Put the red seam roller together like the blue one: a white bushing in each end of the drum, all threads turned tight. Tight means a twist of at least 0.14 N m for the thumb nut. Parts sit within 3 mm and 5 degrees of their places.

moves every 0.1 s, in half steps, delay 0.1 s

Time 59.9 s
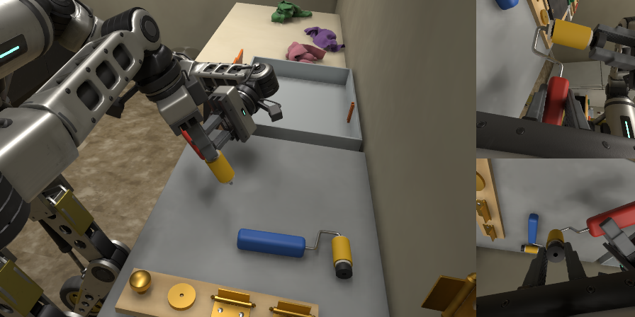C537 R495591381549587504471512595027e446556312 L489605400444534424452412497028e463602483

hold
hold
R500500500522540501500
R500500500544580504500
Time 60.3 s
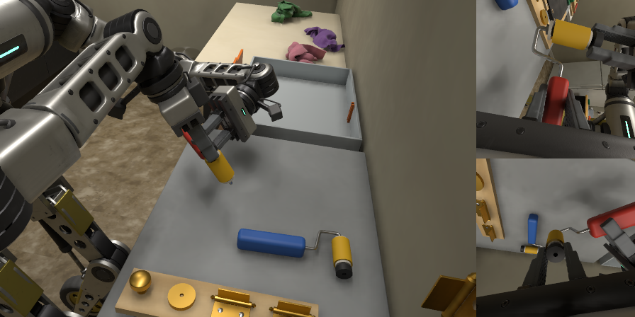C537 R496592381549587504474510596027e447556312 L489605400444533424452413497028e463602483

R500500500553596505500
R502500501554596503500
R500500500554596503500
R499500502554598503500
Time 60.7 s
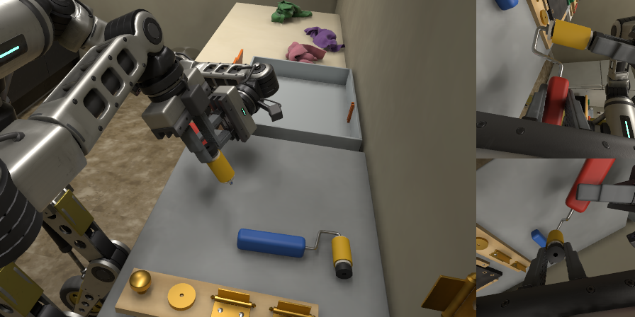C537 R496592382549587503543473586027e447561313 L489605400444533424452412497028e463602483

R500500500554598503500
R502500501554596503500
R500500500554596503500
R500500500554598503500e503516506
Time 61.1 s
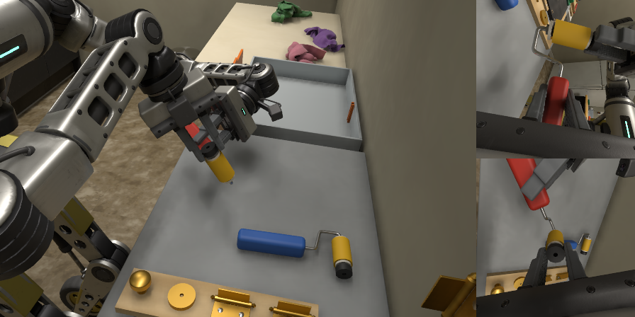C537 R496592382549587503585452521027e448566315 L489605400444533424452412497028e463602483

R500500500554598503500
R502498501554596503500e500504500
R500498500554596503500e501498503
R500500500554598503500e500496500
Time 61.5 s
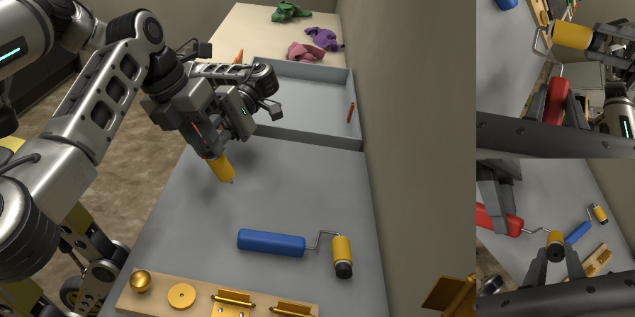C537 R496591382548587503572462442027e449569316 L489604400445533424452412497028e463603483

R500502500554598503500e500500500
R501500498554596503500e501498503
R501500498554596503500e501502503
R501500498554598503500e500496500
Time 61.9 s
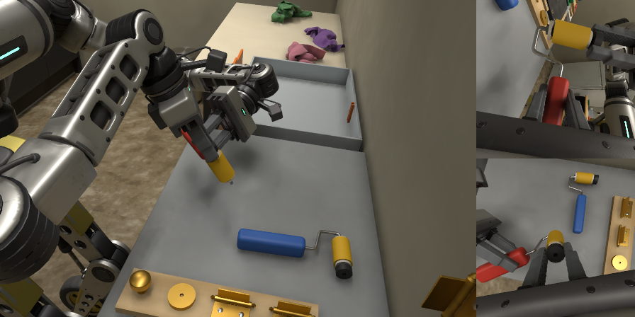C537 R496592382548588503513497401027e449569316 L489605400445533424452412497028e463603483

R500500500553598505500e499498497
R498500499551598504500e499498497
R500500500551598504500e499502497
R500502500554598503500
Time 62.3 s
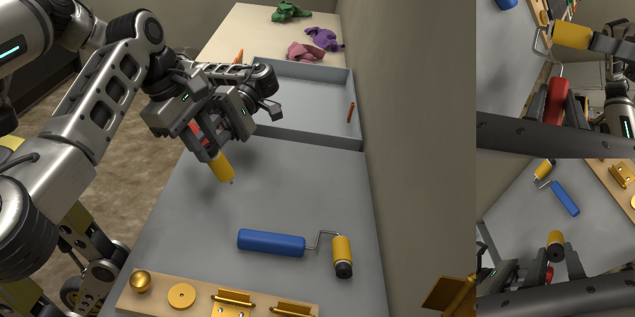C537 R496592382548588503445533423027e449569316 L489604400444533424452412497028e463602483

R500502500554598503500
R498500499548590505500
R500500500529556503500
R500500500511522502500
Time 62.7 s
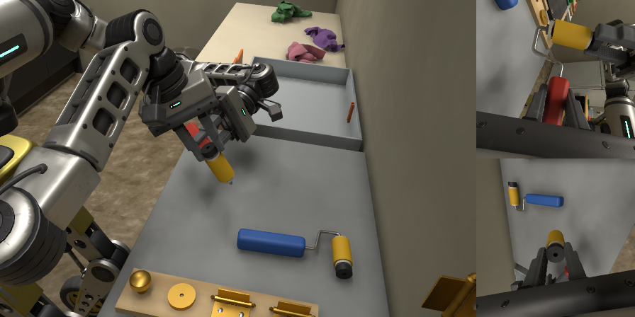C537 R496592382548588503414548483027e449574318 L489605400444533424452412497028e463602483

hold
R498500499500500500500
hold
R500500500496492500510
R500500500478458499509
